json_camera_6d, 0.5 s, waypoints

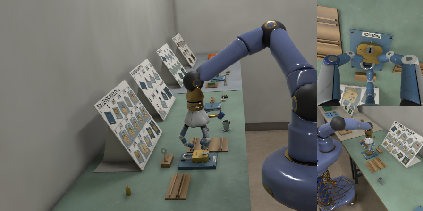R 151 154 1459, 11 96 27, -53 28 -80, 37, tips 0 -26 133, 23 13 133, -23 13 133. Base. Camera 617, -10 -96 -27
{"arm": {"position": [0.151, 0.154, 1.459], "rotation": [0.838, 0.057, -0.543, -0.535, 0.284, -0.796], "gripper": 0.037, "thumb": [0.000, -0.026, 0.133], "index": [0.023, 0.013, 0.133], "middle": [-0.023, 0.013, 0.133]}, "base": [0.000, 0.000, 0.000]}

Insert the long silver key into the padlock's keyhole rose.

{"arm": {"position": [0.099, 0.139, 1.457], "rotation": [0.909, 0.016, -0.417, -0.404, 0.289, -0.868], "gripper": 0.036, "thumb": [0.000, -0.027, 0.133], "index": [0.023, 0.014, 0.133], "middle": [-0.023, 0.013, 0.133]}, "base": [0.000, 0.000, 0.000]}
